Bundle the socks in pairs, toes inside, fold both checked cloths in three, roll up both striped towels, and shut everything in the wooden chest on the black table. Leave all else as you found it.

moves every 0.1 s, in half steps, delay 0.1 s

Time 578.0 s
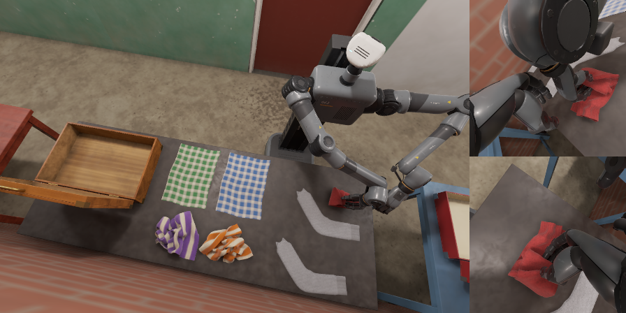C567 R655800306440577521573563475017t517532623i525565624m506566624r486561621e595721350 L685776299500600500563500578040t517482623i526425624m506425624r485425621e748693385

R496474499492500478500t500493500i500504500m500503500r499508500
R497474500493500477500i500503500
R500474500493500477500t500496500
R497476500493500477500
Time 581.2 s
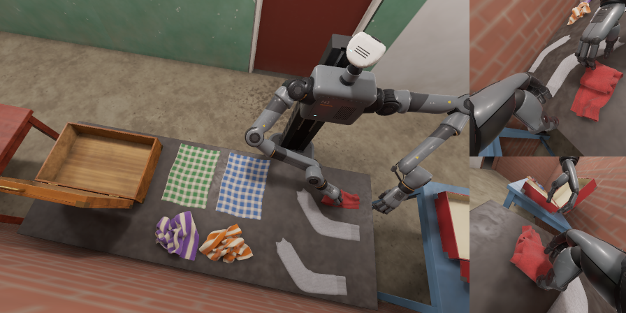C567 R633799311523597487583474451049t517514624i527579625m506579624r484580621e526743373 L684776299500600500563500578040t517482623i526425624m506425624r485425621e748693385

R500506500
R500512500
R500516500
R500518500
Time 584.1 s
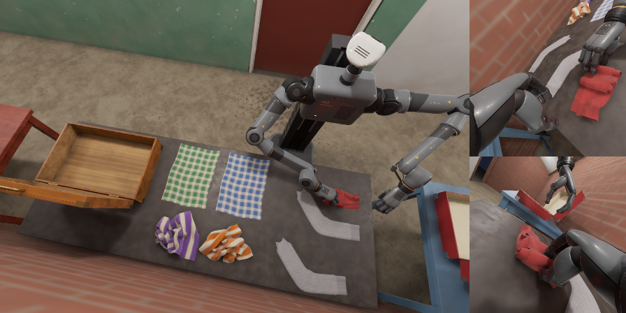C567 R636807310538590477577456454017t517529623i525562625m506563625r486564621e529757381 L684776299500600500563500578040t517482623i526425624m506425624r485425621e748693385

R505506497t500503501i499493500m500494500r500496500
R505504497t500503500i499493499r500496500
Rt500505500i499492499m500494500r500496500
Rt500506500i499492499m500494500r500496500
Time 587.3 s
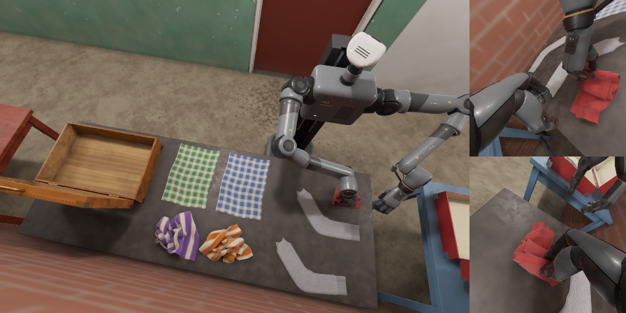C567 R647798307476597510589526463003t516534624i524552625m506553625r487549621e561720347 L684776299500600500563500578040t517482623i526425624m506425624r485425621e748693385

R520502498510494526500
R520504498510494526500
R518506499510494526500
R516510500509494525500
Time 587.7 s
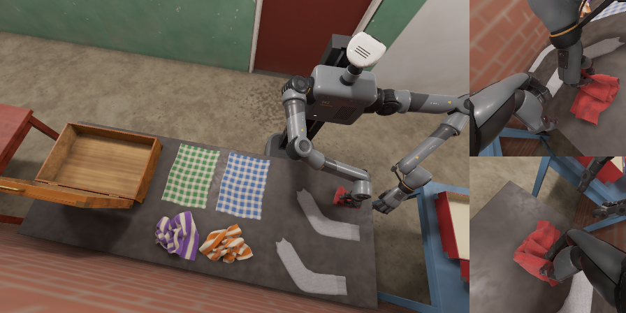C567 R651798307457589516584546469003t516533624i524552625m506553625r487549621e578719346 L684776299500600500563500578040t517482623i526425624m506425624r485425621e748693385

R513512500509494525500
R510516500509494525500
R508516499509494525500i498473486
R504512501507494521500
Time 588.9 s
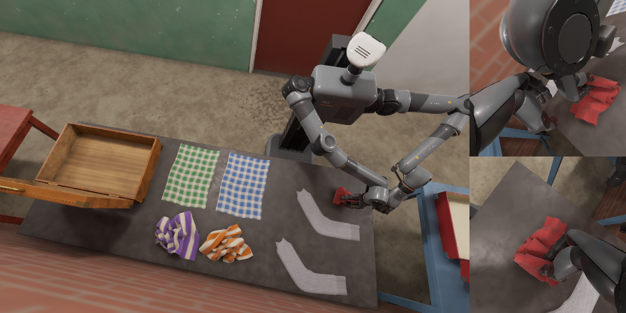C567 R654801307435573520570568479002t516533624i524551625m506552625r487548621e601723353 L685776299500600500563500578040t517482623i526425624m506425624r485425621e748693385

hold
hold
R503496500500502497500
R506492499498504496500
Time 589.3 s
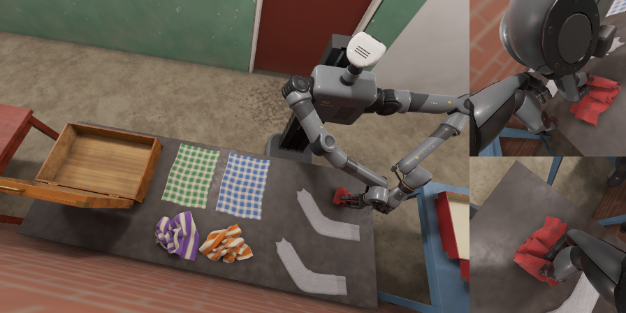C567 R654801307436574520571567478002t516533624i524551625m506552625r487548621e600723353 L685776299500600500563500578040t517482623i526425624m506425624r485425621e748693385

R508490499498504496500
R508490499498506496500
R508492499499506494500
R508496499499504494500
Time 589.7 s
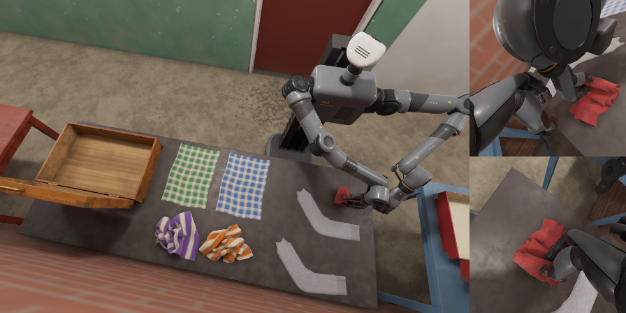C567 R656799306439577522572564475002t516533624i524551625m506552625r487548621e599722352 L684776299500600500563500578040t517482623i526425624m506425624r485425621e748693385

R508500499499504494500
R508502499498504493500e494494495
R508504499498504493500
R506506499497504495500
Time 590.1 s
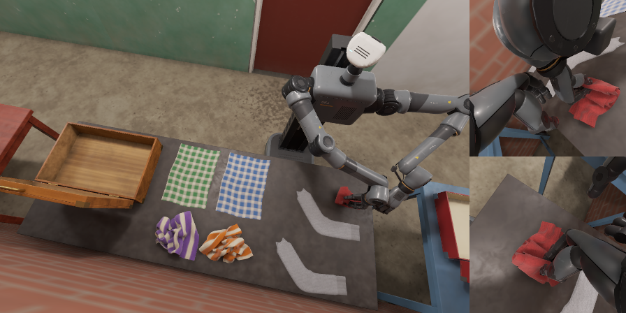C567 R658800306444580522574560472002t516533624i524551625m506553625r487548621e598721351 L684776299500600500563500578040t517482623i526425624m506425624r485425621e748693385

R503508500498502493500
R503508500498502493500
R503506500
hold
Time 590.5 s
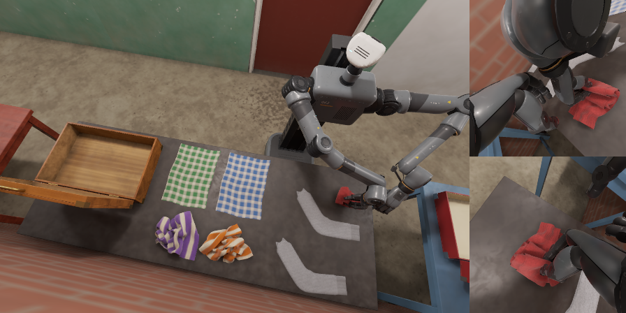C567 R659802306447582522576557470002t516533624i524551625m506553625r487548621e596722350 L684776299500600500563500578040t517482623i526425624m506425624r485425621e748693385

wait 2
Rt506541479i498476488m500488494r500501500
Rt503523490i499492495m500499497r499509501
Rt501500498i501510499m500511499r499513500
Rt501492499i502516500m500513499r499516501
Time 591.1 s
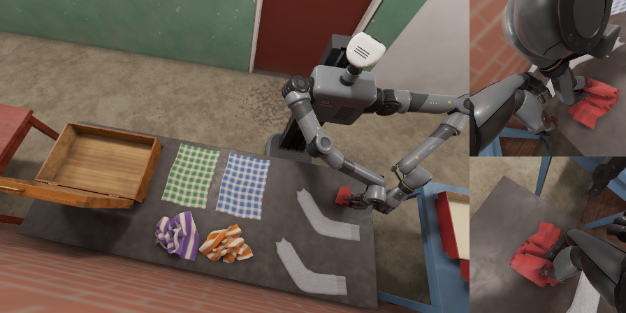C567 R659802306447582522576557470005t516535623i524555625m506557624r487555622e596722350 L684776299500600500563500578040t517482623i526425624m506425624r485425621e748693385

Rt501489500i502516499m500513500r499510499
Rt500489500i501512499r499508500
Rt500496501i500504500m500503501
Ri500500501r500503500
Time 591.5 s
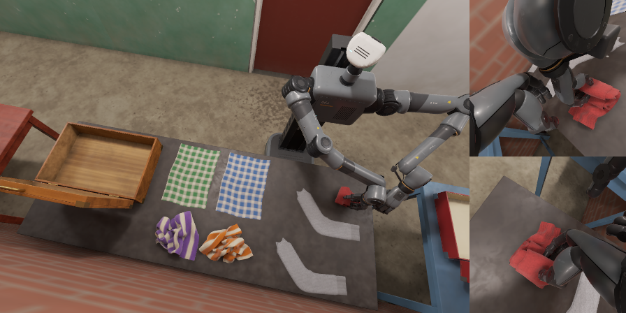C567 R659802306447582522576557470030t517524623i526570624m506569625r486567621e596722350 L684776299500600500563500578040t517482623i526425624m506425624r485425621e748693385

Rt500504500i500502501r500499500
Rt500509499i500499500m500498499r500496500
Rt500511498i500498499m500497499
Rt500506499i500498499m500498499
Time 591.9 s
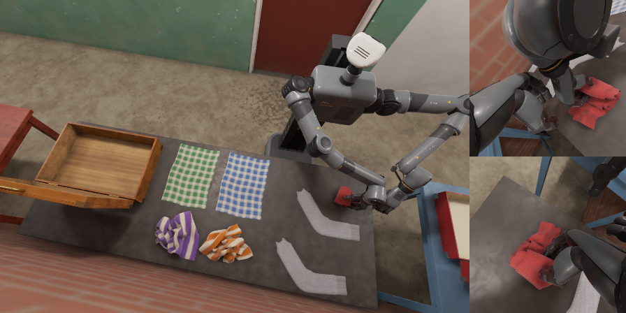C567 R659802306447582522576557470021t517531623i526569625m506567624r486565621e596722350 L684776299500600500563500578040t517482623i526425624m506425624r485425621e748693385

Rt500502500
Rt500499500r500499500
Rt500498500i500501500
R503498500498500499500t500498500
R506492499496500492500i500501501
R510486497494500488500t500499501
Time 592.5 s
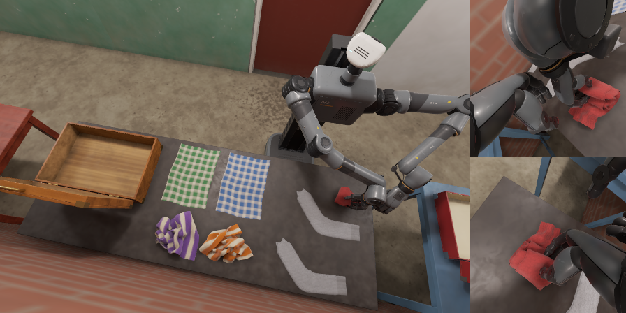C567 R660801306449584521578555469020t517531623i526569624m506566624r486563621e594721350 L685776299500600500563500578040t517482623i526425624m506425624r485425621e748693385

R511484499494500488500
R510484500494500485500
R504478501494500482500r500499500
R500474500493500479500
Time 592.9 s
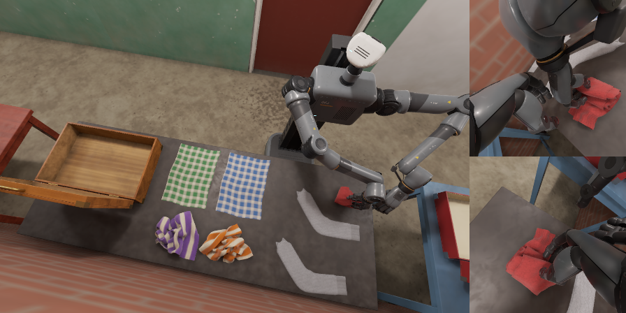C567 R662798306459590517583544467021t517530624i526569625m506566624r486563621e587720347 L685776299500600500563500578040t517482623i526425624m506425624r485425621e748693385

R497474500492500478500t500496500i500498500m500501501r500504500
R497474500492498478500t500495500i500499500m500502501r499505500
R499474502492498478500i500499500e451490494
R496476502492498478500m500501500
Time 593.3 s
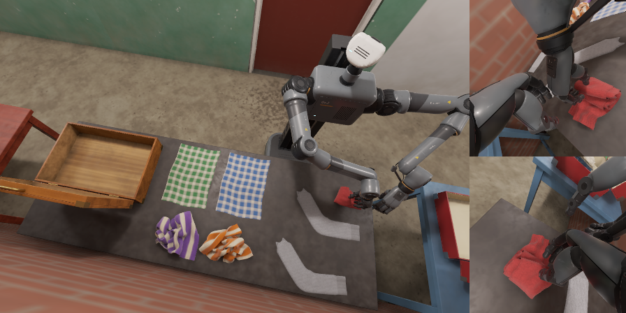C567 R662792306474596511590528466026t517526624i525568625m506568625r486567621e575718346 L684776299500600500563500578040t517482623i526425624m506425624r485425621e748693385

R485478503492496478500r500501500
R475482503492494478500
R470482502493494477500
R471482505493494477500
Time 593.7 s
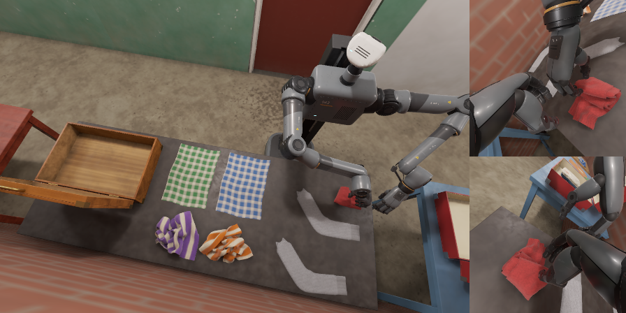C567 R658788306490599504594511468026t517526624i525568625m506568625r486568621e560718346 L684776299500600500563500578040t517482623i526425624m506425624r485425621e748693385

R472482503493494479500
R472484503493492479500
R472484503492492478500
R475486503495494481500
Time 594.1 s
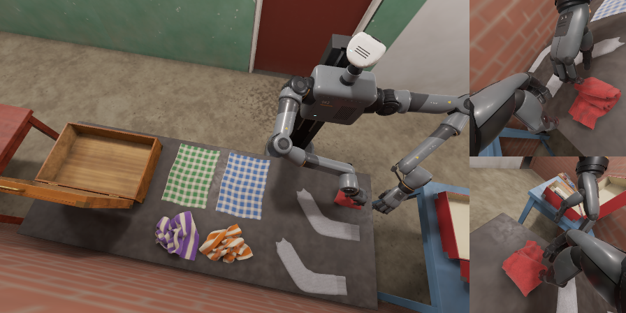C567 R653784307506600498596493473026t517526624i525568625m506568625r486568621e547721350 L684776299500600500563500578040t517482623i526425624m506425624r485425621e748693385

R486494502497498490500
hold
R503500500
hold
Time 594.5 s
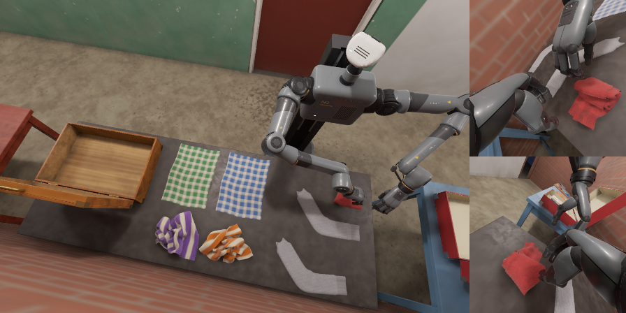C567 R652784307511599497596489474026t517526624i525568625m506568625r486568621e544722352 L684776299500600500563500578040t517482623i526425624m506425624r485425621e748693385

hold
R495512506498504493500t500499500i500501500m500501500r500501500
R494524511495510483500t500493500i501507500m500507500r499507500
R492532514495512481500t500489500i501510500m500510500r499510500
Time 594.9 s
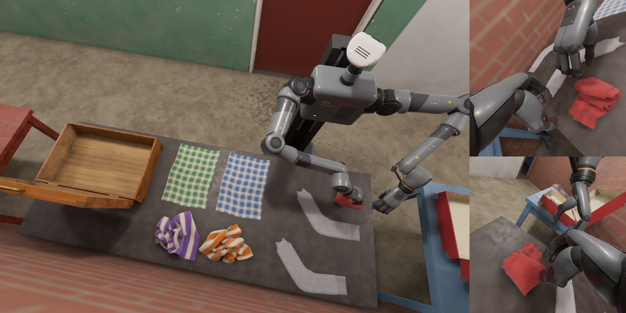C567 R651786308516599495594483471029t517524624i526570625m506570625r485570621e541726354 L685776299500600500563500578040t517482623i526425624m506425624r485425621e748693385

R492530514494512482500t500491500
R492530514494512482500
R493530515492512481500
R493530512492512481500
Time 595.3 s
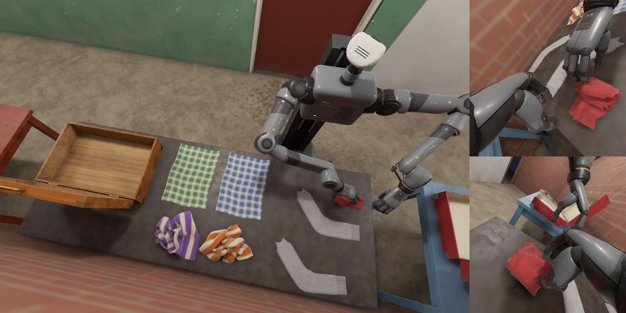C567 R650793311528595488588469464046t517516624i526578625m506578625r485578621e536740363 L684776299500600500563500578040t517482623i526425624m506425624r485425621e748693385

R493528512494512482500
R497518508
hold
hold
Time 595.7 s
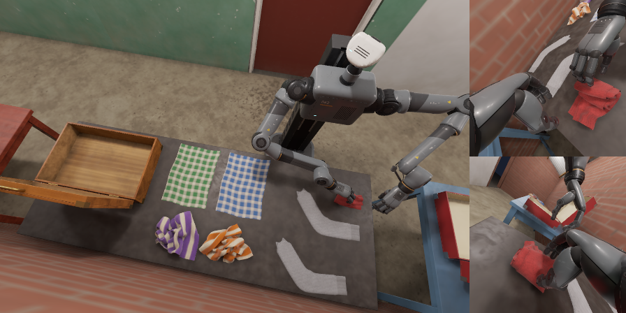C567 R650796313535592484584462461047t517515624i526578625m506578625r485578621e535750370 L684776299500600500563500578040t517482623i526425624m506425624r485425621e748693385

hold
R500508500
R499516502
R500518500
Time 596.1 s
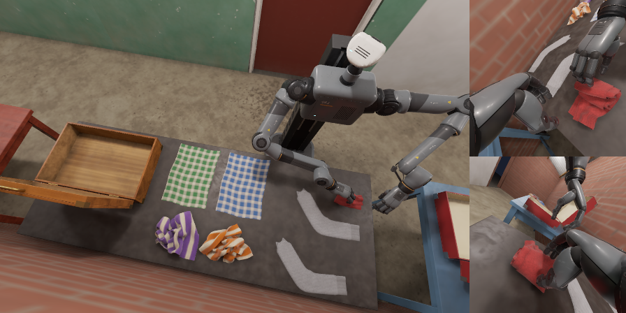C567 R650798313535592484584462461047t517515624i526578625m506578625r485578621e535751371 L684776299500600500563500578040t517482623i526425624m506425624r485425621e748693385

R500518500
R500520500
R500520500
R500518500
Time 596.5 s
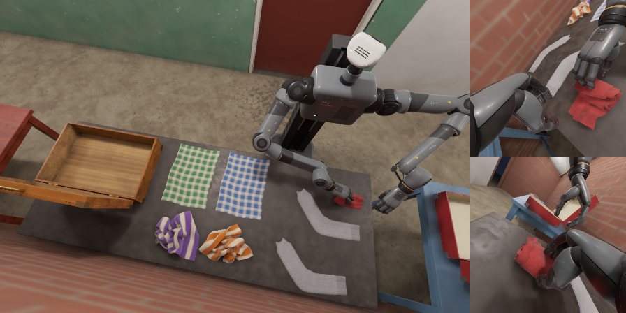C567 R650802313535592484584462461047t517515624i526578625m506578625r485578621e536753371 L684776299500600500563500578040t517482623i526425624m506425624r485425621e748693385

R500518500
R500518500
R500516500
R500510500
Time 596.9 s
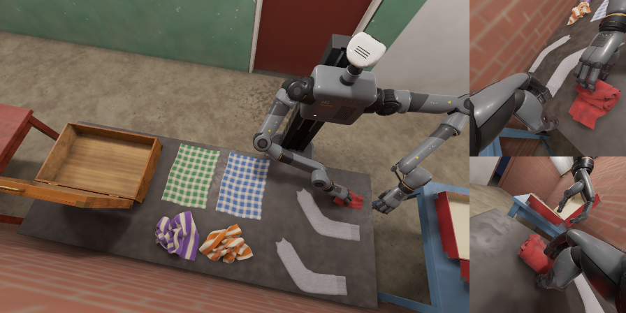C567 R650806313535592484584462461047t517516624i526578625m506578625r485578621e537754372 L684776299500600500563500578040t517482623i526425624m506425624r485425621e748693385

hold
hold
R501506498498500496500t500504500i500497500m500497500r500497500
R504506498496500492500t500506500i500495500m500495500r500495500
R504506498496502489500i500495500m500495500r500495500
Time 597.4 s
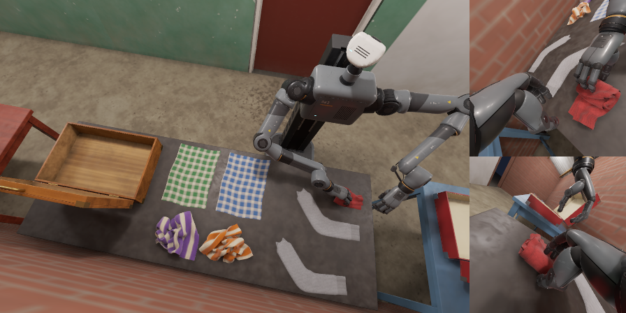C567 R650806313537592483583460461043t517518623i526577625m506577625r485577621e537755373 L684776299500600500563500578040t517482623i526425624m506425624r485425621e748693385

R504504495494502488500t500504500i499494500m500495500r500494500
R504504495496500492500t500503500i499494500m500495500r501494500
R505502497498500496500t500503500i499494500m500494500r501494500
R507502498i499494500m500494500r501494500
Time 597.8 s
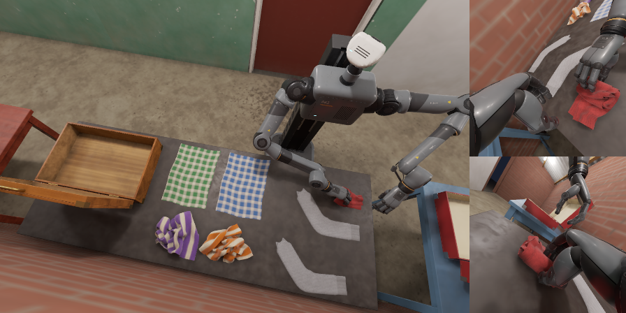C567 R651806312542588481580453462031t517523623i526571625m506571625r485570621e538758375 L684776299500600500563500578040t517482623i526425624m506425624r485425621e748693385

R507502498t500503501i499494500m500494500r501494500
R505502497t500504500i499493499m500494499r501494500
R505502497t500505500i499493500m500494500r501494500
R505502497t500506500i499493500m500494500r501494500
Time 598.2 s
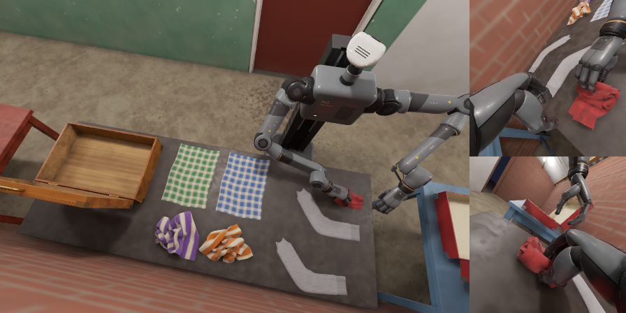C567 R653806311543588481580453462023t516526624i525564625m506565625r486562621e539759375 L684776299500600500563500578040t517482623i526425624m506425624r485425621e748693385

Rt501506500i499494500m500495500r501494499
R501502498t501506499i499492499m500494499r501494499
Rt501508499i499491499m500493499r501494500
hold
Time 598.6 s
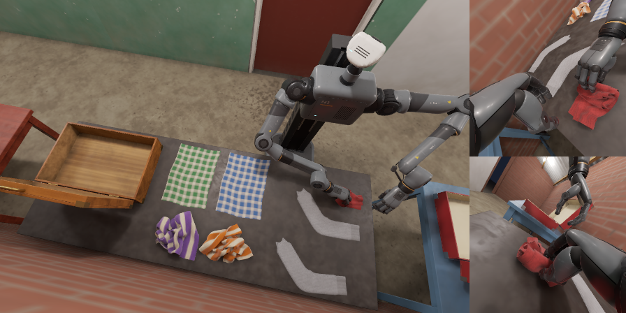C567 R653806311543588481580453462014t516529624i525559626m506560625r487555621e540759375 L684776299500600500563500578040t517482623i526425624m506425624r485425621e748693385

Rt500502500i500497499m500494500r500495500
Rm500493499r500494500
Rm500493499
Rt501506499i500495499m500497499r500498500
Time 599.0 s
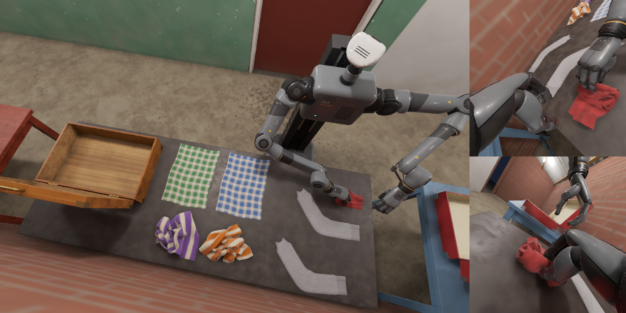C567 R654806311543588480580453462013t516528625i524558626m506556626r487549622e540759375 L684776299500600500563500578040t517482623i526425624m506425624r485425621e748693385

Rt502522494i499487496m500494497
Rt505536485i498479491m500489493r500500499
Rt507545477i498473486m500485491
Rm500485492r500498499
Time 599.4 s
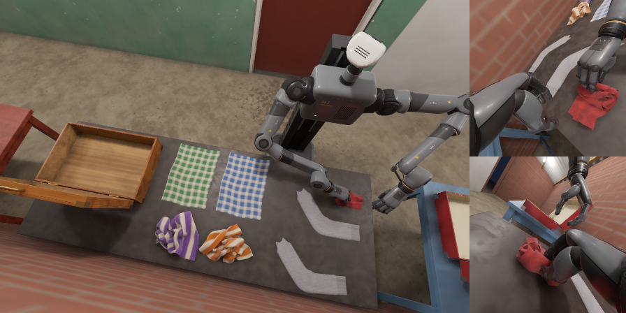C567 R654806311543588480580452462006t516533624i524556625m506555625r487550622e540759375 L684776299500600500563500578040t517482623i526425624m506425624r485425621e748693385

Rt507542478i498474487
hold
Rt507542478i498473487m500484492
hold
R497504500
R492498501t507543477i498472486
R489494501m500483491
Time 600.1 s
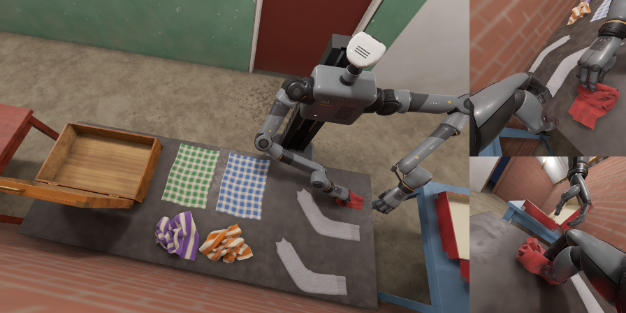C567 R653805311543588480580453462005t516534624i524555626m506555626r487550622e539758375 L684776299500600500563500578040t517482623i526425624m506425624r485425621e748693385

R489492501
R483492505
R476496511502500504500
R469500516502500507500
